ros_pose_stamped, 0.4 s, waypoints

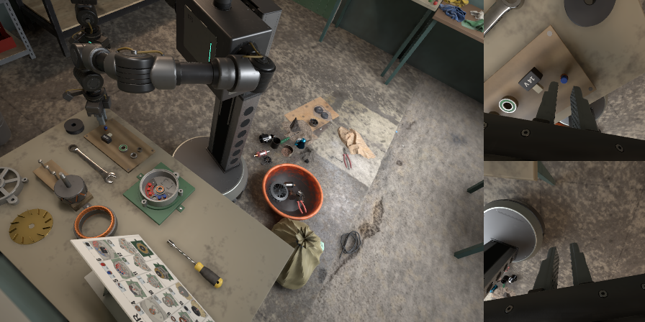R 418 -323 122, 0 0 -100, 60 -80 0, 18. L 519 -52 73, 0 0 -100, -52 -85 0, 20. Base. Camera 646 783 973, -45 -37 -81, -80 58 18
right_pose: {position: {x: 0.4178, y: -0.3228, z: 0.1217}, orientation: {x: 0.949, y: 0.314, z: 0.000, w: 0.001}}
right_gripper: {position: 0.0175}
left_pose: {position: {x: 0.5189, y: -0.0522, z: 0.0730}, orientation: {x: -0.962, y: 0.272, z: 0.001, w: 0.001}}
left_gripper: {position: 0.0196}
base: {forward: 0.0000, left: 0.0000, turn_left: 0.000}

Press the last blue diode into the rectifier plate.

right_pose: {position: {x: 0.4178, y: -0.3226, z: 0.1217}, orientation: {x: 0.949, y: 0.314, z: 0.000, w: 0.001}}
left_pose: {position: {x: 0.5193, y: -0.0518, z: 0.0701}, orientation: {x: -0.962, y: 0.272, z: 0.000, w: 0.000}}
